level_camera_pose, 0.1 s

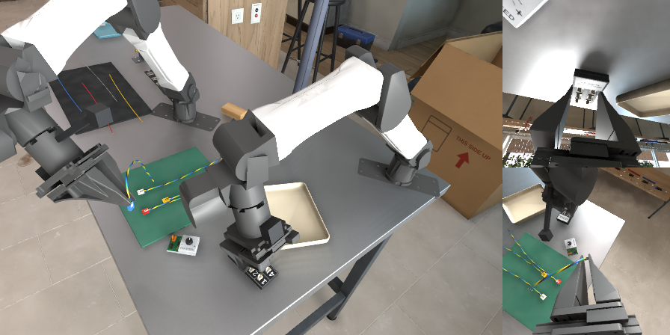R -162 386 325, 63 71 -31, -24 -20 -95, 9. L 43 519 309, 30 90 -30, 72 -1 70, 44. Camera 533, 6 68 73, 100 -9 0
R460596331563571469476480405009 L511630327530590470572499570044

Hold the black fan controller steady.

R460596331563571469476480405000 L511630327530590470572499570034
